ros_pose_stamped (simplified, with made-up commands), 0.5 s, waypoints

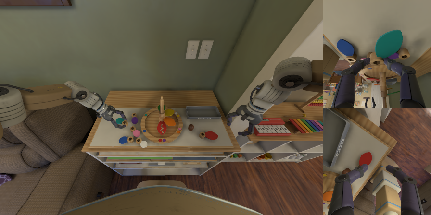R 370 -363 164, 0 0 -100, -86 -52 0, 43, tips 0 -30 146, 0 29 147. L 463 231 69, 0 -51 -86, 100 0 0, 25, tips 0 21 145, 0 -21 146. Base. Head 0 49. Camera 95 0 634, 66 0 -75, 0 -100 0
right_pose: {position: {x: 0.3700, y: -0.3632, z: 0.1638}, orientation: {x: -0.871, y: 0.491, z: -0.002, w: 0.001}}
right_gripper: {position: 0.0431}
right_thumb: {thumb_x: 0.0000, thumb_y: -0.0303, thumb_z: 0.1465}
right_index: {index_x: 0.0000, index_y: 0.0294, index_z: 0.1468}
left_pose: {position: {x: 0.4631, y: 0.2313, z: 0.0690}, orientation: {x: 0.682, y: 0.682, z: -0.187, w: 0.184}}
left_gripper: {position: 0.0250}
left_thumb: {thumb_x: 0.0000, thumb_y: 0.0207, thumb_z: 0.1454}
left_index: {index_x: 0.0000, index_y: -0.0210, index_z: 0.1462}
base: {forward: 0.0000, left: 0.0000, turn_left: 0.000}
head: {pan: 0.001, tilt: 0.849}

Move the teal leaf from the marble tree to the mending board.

right_pose: {position: {x: 0.3700, y: -0.3633, z: 0.1637}, orientation: {x: -0.871, y: 0.491, z: -0.001, w: 0.002}}
right_gripper: {position: 0.0433}
right_thumb: {thumb_x: 0.0000, thumb_y: -0.0305, thumb_z: 0.1465}
right_index: {index_x: 0.0000, index_y: 0.0297, index_z: 0.1469}
left_pose: {position: {x: 0.4621, y: 0.2368, z: 0.0330}, orientation: {x: 0.682, y: 0.683, z: -0.184, w: 0.185}}
left_gripper: {position: 0.0124}
left_thumb: {thumb_x: 0.0000, thumb_y: 0.0217, thumb_z: 0.1454}
left_index: {index_x: 0.0000, index_y: -0.0220, index_z: 0.1462}
base: {forward: 0.0001, left: -0.0001, turn_left: -0.001}
head: {pan: 0.002, tilt: 0.848}
